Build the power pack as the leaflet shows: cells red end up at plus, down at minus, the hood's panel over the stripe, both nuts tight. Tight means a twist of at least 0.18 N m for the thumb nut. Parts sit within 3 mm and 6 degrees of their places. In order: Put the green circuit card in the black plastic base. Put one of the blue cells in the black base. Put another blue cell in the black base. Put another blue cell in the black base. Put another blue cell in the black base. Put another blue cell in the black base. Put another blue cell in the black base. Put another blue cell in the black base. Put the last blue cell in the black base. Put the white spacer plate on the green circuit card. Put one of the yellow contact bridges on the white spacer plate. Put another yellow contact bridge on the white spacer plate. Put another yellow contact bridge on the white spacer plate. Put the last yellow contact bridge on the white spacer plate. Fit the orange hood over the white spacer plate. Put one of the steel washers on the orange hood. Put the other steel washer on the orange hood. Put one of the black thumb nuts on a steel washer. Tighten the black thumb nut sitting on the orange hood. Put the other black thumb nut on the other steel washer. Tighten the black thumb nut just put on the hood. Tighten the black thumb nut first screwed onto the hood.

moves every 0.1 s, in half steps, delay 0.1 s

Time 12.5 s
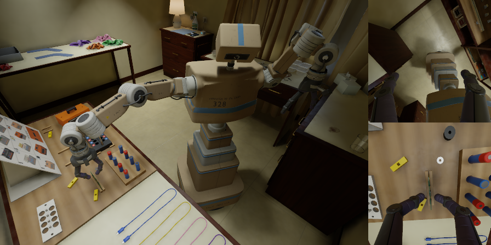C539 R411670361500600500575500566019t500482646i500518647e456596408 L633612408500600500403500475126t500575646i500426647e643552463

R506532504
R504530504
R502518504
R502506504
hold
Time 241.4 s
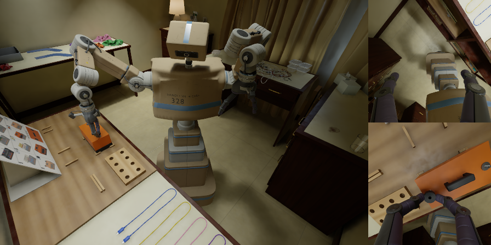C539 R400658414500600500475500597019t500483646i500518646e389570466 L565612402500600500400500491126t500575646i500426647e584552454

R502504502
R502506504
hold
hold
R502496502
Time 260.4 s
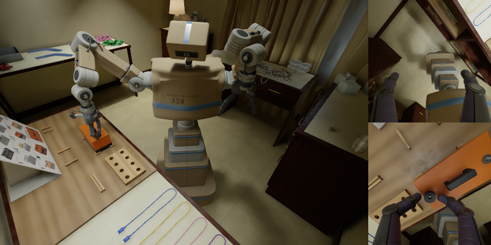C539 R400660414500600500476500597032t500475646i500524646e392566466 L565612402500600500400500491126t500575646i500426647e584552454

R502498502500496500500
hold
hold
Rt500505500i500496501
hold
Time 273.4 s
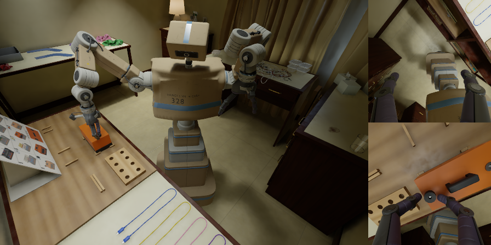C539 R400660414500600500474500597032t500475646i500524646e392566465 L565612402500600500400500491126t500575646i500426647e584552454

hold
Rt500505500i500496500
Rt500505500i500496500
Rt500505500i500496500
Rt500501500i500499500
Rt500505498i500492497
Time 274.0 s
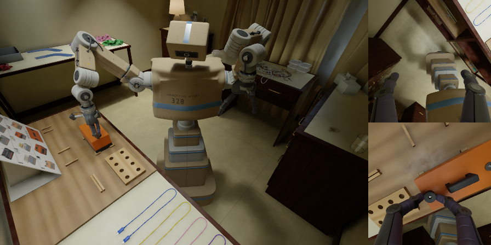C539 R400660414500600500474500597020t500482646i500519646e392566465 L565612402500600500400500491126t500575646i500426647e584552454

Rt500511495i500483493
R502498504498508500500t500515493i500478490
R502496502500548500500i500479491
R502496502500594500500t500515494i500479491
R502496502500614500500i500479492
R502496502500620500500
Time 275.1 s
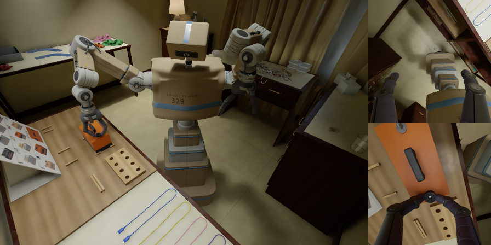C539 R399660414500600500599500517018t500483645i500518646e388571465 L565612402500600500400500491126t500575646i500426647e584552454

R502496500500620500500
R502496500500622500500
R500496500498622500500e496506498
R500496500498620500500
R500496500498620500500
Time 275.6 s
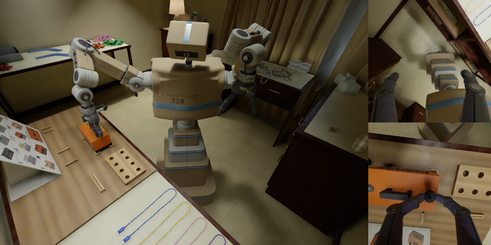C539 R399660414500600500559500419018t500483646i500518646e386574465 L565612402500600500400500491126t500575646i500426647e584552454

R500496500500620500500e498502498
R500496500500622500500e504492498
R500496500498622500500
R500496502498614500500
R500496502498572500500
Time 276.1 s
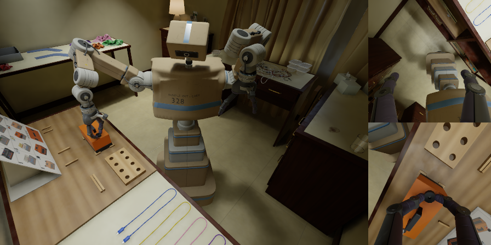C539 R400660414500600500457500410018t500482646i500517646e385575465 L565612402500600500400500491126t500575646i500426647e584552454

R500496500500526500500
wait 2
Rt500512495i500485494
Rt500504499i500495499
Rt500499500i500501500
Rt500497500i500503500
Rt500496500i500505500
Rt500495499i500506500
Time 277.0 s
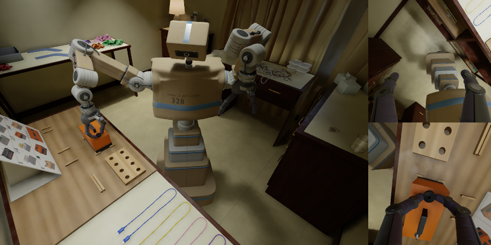C539 R399660414500600500446500416023t500479646i500519646e385575465 L565612402500600500400500491126t500575646i500426647e584552454

Rt500495500
Rt500497500
R502496504500492500500t500499500
R502492504500452500500t500501500e508488501
R502488502498408500500e514482501
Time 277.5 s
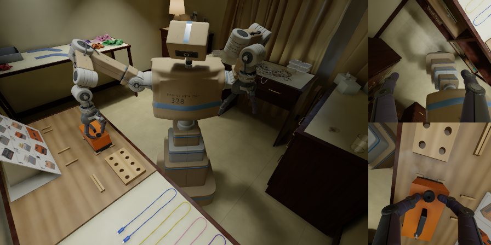C539 R399660414500600500452500412033t500474646i500524646e386574465 L565612402500600500400500491126t500575646i500426647e584552454

R504488502498386502500
R504490502500382502500
R502494502500380500500
R502496502500382500500
R502496502500382502500
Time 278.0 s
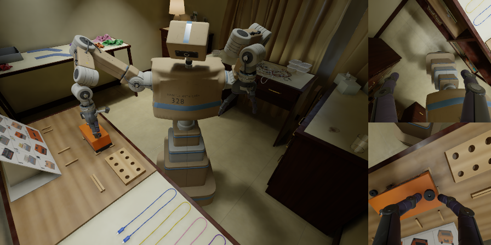C539 R400659414500600499551499414032t500475646i500524646e388570466 L565612402500600500400500491126t500575646i500426647e584552454

R502496502500380502500
R502498502500380500500
R502496502500380500500
R502496502500382502500
R502496502500382502500
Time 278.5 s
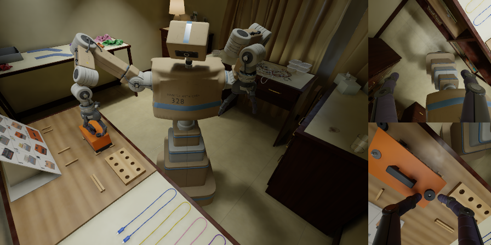C539 R400658414500600500600500507032t500475646i500524646e391568466 L565612402500600500400500491126t500575646i500426647e584552454

R502496502500382500500
R502498504500382500500e498504498
R502500504500382500500
R502502502500380502500
R502504502500380502500
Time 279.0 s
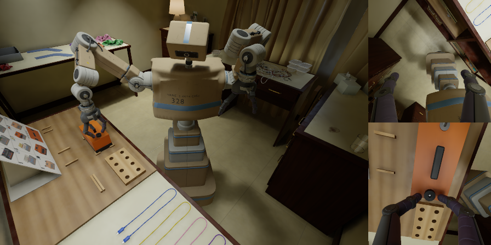C539 R399659414500600500529500596032t500475646i500524646e392567466 L565612402500600500400500491126t500575646i500426647e584552454

R502504502500390500500
R502502502498430500500
R502498502498474500500
hold
R502496502500500500500
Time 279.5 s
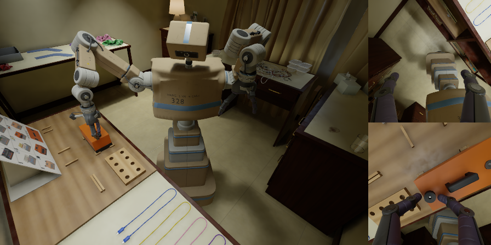C539 R400660414500600500477500597032t500475646i500524646e392566466 L565612402500600500400500491126t500575646i500426647e584552454

hold
Rt500505500i500496500
hold
Rt500505500
Rt500505500i500496500
Rt500505500i500496500
Rt500502500
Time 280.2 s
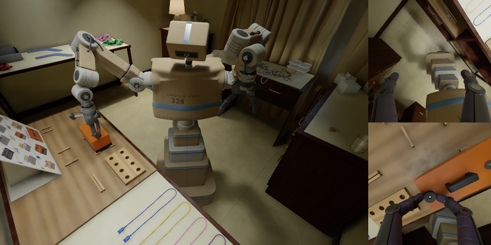C539 R400660414500600500477500597020t500482646i500519646e392566466 L565612402500600500400500491126t500575646i500426647e584552454

Rt500505498i500494498
Rt500514493i500479491
Rt500524488i500467482
Rt500526487i500464480
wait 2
R502496504500506500500
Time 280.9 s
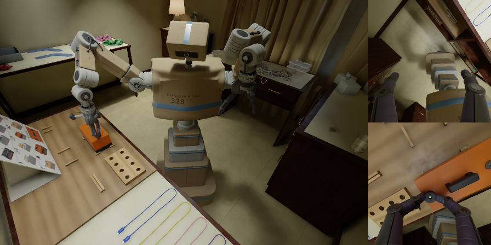C539 R400660414500600500477500597017t500484645i500518645e392566466 L565612402500600500400500491126t500575646i500426647e584552454

R502496504500542500500
R502496502500584500500
R502496502500604500500
R502496502500608500500
R502496502500606500500
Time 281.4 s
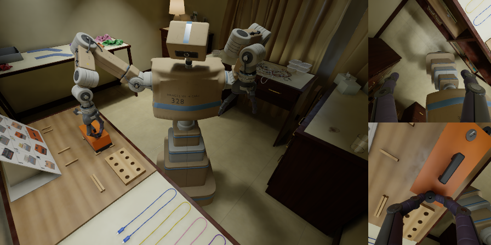C539 R400660414500600500554500584017t500484645i500518645e390568466 L565612402500600500400500491126t500575646i500426647e584552454

R502496502500606500500
R502496502500606500500
R502496502500608500500
R502496502500608500500
R502496502500610498500
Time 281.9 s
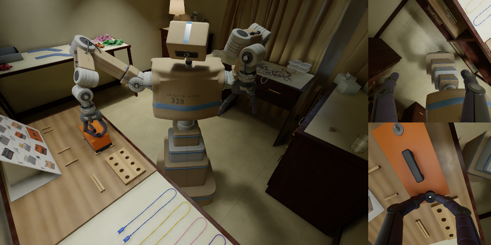C539 R399660414500600500600500502017t500484645i500518645e388571466 L565612402500600500400500491126t500575646i500426647e584552454

R502496502500608498500
R502496500500608500500e498502496
R504496500500606500500
R504496500500608500500
R502496500498606500500
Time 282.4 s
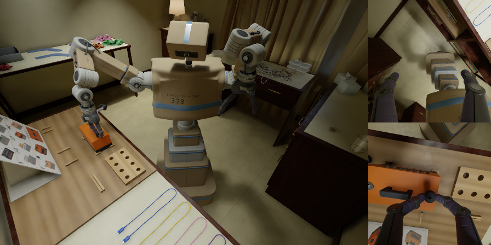C539 R399660414500600500557500418017t500484645i500518645e387573465 L565612402500600500400500491126t500575646i500426647e584552454

R502496500498604500500
R502496500500594500500
R502496500500582500500
R504496500498560500500
R504496500498544500500e504494500
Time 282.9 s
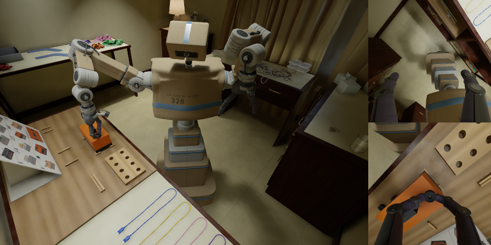C539 R399660415500600500490500400018t500483646i500518645e385575465 L565612402500600500400500491126t500575646i500426647e584552454

R502496500498530500500
R502496500500520500500e510486499
R504496500500512500500
hold
hold
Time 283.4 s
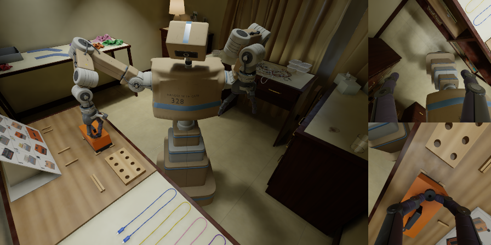C539 R399660415499600500477500403017t500484645i500517645e387573465 L565612402500600500400500491126t500575646i500426647e584552454

hold
Rt500513495i500482493
Rt500499500i500499500
Rt500498500i500502500
Rt500497500i500504500
Rt500497500i500504500
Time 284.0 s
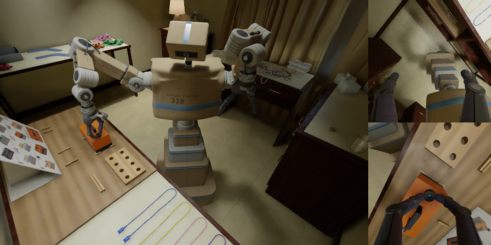C539 R400660414499600500477500403024t500479646i500520646e387573465 L565612402500600500400500491126t500575646i500426647e584552454

hold
R500498502t500499499i500501500
hold
R500494502500476500500t500499500
R502490504500436500500t500499500
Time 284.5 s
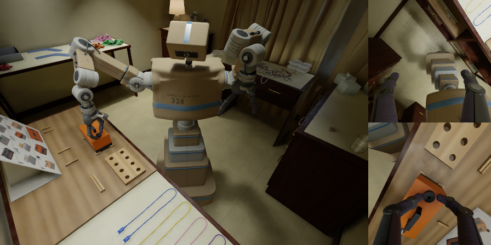C539 R400660414500600500483500401028t500477645i500522646e387573465 L565612402500600500400500491126t500575646i500426647e584552454

R502488504500408500500i500501500
R502490502500398500500t500499500
R502494502500396500500i500502501
R502498502500396500500t500499501
R502502502500396500500
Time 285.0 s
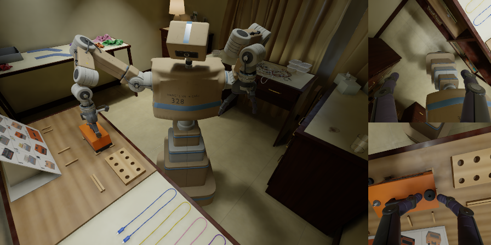C539 R400659414500600500567500426031t500476646i500524646e389570466 L565612402500600500400500491126t500575646i500426647e584552454

R502504502500396500500t500499500e508490495
R502504504500420502500
R502500502498460502500
hold
hold
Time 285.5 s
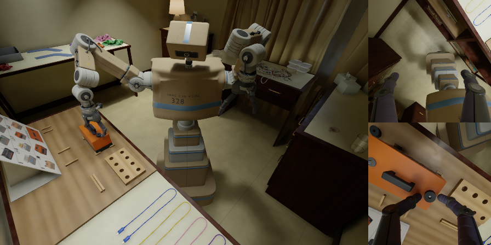C539 R400660414500600499596500473032t500475646i500524647e390569466 L565612402500600500400500491126t500575646i500426647e584552454

hold
Rt500504500i500495500
R502496504
Rt500504500i500495500
Rt500504500i500495500
Rt500504500i500500499
Rt500504500
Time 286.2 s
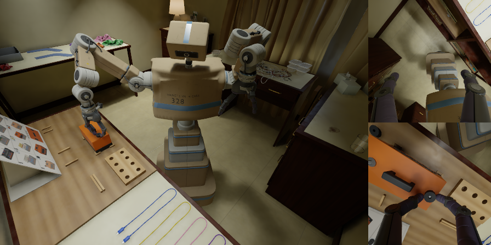C539 R399660414500600499596500473024t500481646i500521647e390569466 L565612402500600500400500491126t500575646i500426647e584552454

Rt500505499i500490497
Rt500514494i500475490
R502496502500518500500t500522489i500462481
R502496502500548500500t500525487i500461479
R502496502500570500500
R502496502500576500500
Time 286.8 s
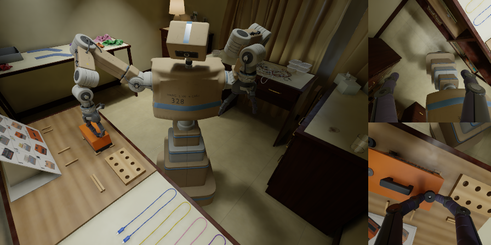C539 R400660414500600500584500446017t500483645i500517646e389570466 L565612402500600500400500491126t500575646i500426647e584552454

R502496502500578500500
R502496502500578498500
R502496502500568498500
R502496502500552500500
R504496502500536500500
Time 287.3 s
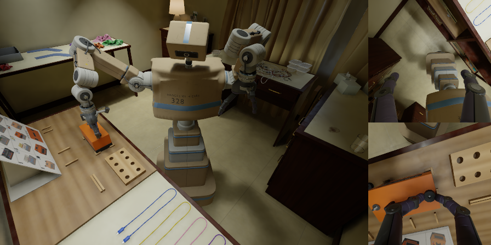C539 R399660414500600500538500407016t500483645i500515646e388572466 L565612401500600500400500491126t500575646i500426647e584552454

R506496504500524500500t500525488i500466481
R506496504500514500500
hold
R506498502
hold
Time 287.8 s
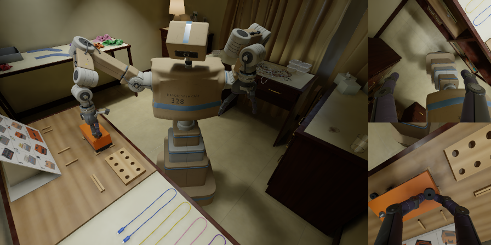C539 R399660414500600500527500404018t500481646i500516646e387572466 L565612402500600500400500491126t500575646i500426647e584552454

hold
Rt500513495i500482492
Rt500501500i500499500
Rt500498500i500502500
Rt500496500i500504500
Rt500495500i500507500
Rt500494500i500507500
Rt500496500
Rt500499500i500502500
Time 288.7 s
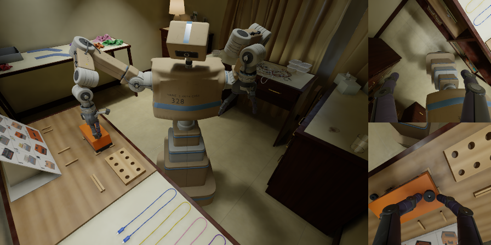C539 R400660414500600500527500404033t500474646i500524646e387572466 L565612402500600500400500491126t500575646i500426647e584552454

R502494502500478500500
R504490502500440500500
R504488504500412500500
R502490504498406502500e512484501
R502492502498404502500e512484499
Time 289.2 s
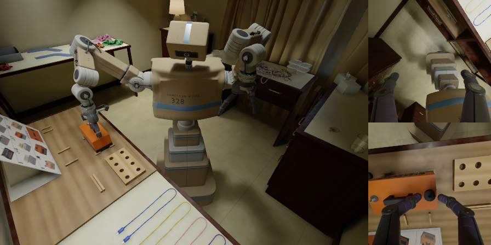C539 R400659415500600500573500432033t500475646i500525646e389570466 L565612402500600500400500491126t500575646i500426647e584552454

R504494504500402500500e510488497
R504498504500400500500
R502502502500404500500
R502504502500404502500
R502504502500402502500
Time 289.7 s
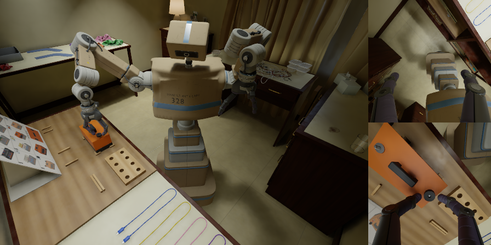C539 R400659415500600500599500515033t500475646i500525646e391567466 L565612402500600500400500491126t500575646i500426647e584552454

R502502502500424500500
R502500502500464500500
hold
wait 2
Rt500504500i500496500
hold
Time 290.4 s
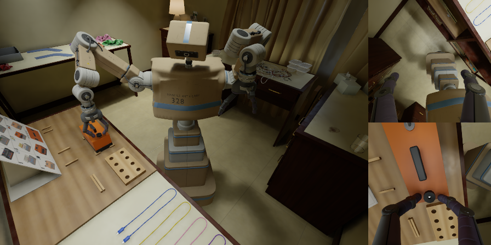C539 R400660415500600500588500547033t500475646i500524646e391567466 L565612402500600500400500491126t500575646i500426647e584552454

Rt500504500i500496500
Rt500504500i500496500
Rt500504500i500496500
Rt500499500i500496500
R502496502500498500500t500504498i500494498
Rt500515494i500479491
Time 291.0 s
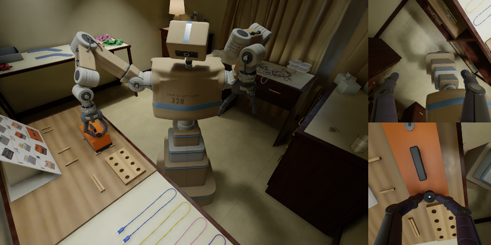C539 R400660415500600500588500548023t500479646i500519647e391567466 L565612402500600500400500491126t500575646i500426647e584552454

R500496502500520500500t500525489i500467483
R502496502500554500500t500526488i500464480
R502496502500576500500t500525488
R502496502498578500500t500525488i500464480
R502496502500568500500
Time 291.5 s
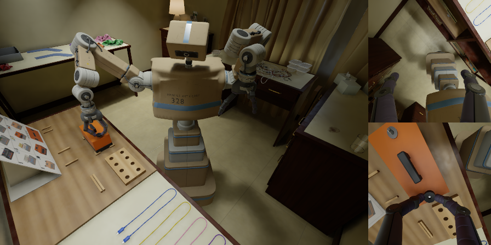C539 R400660415500600500600500503017t500483645i500517646e390569466 L565612402500600500400500491126t500575646i500426647e584552454

R502496504500550500500
R502496502500534500500
R502496502500524500500
R502496502500516500500
hold
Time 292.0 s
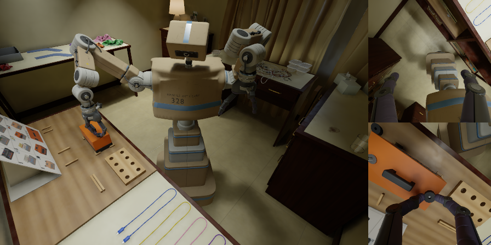C539 R400660415500600500597500474018t500482645i500517646e389569466 L565612402500600500400500491126t500575646i500426647e584552454

hold
R502496502500516500500e504496496
R502496500500528500500
R502496498498528500500
R502496498498520500500
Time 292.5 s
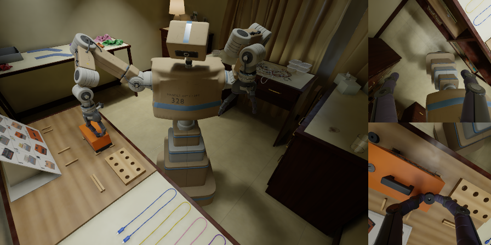C539 R400660415500600500593500462016t500483645i500516645e389569466 L565612402500600500400500491126t500575646i500426647e584552454

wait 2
Ri500467482
hold
Rt500519491i500474487
Rt500507498i500491497
Rt500499500i500501500
Rt500497500i500503500
R500498498t500496500i500504500
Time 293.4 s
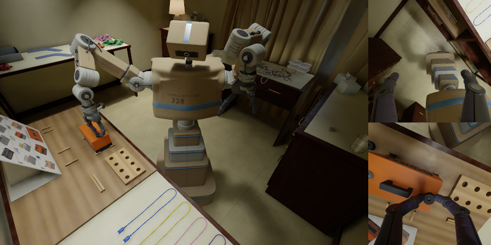C539 R400660415500600500590500457021t500480646i500518646e389569466 L565612402500600500400500491126t500575646i500426647e584552454

Rt500495500i500506500
Rt500494500i500507500
Rt500497500i500505500
R502492504
R502476504t500501500i500500501
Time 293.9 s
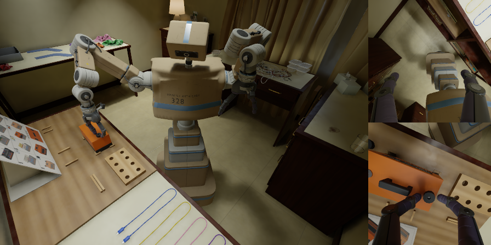C539 R400660415500600500590499456034t500474646i500525646e389569466 L565612402500600500400500491126t500575646i500426647e584552454

R502458502
R502452502
R502456502
R502470502e506494500
Re500502496
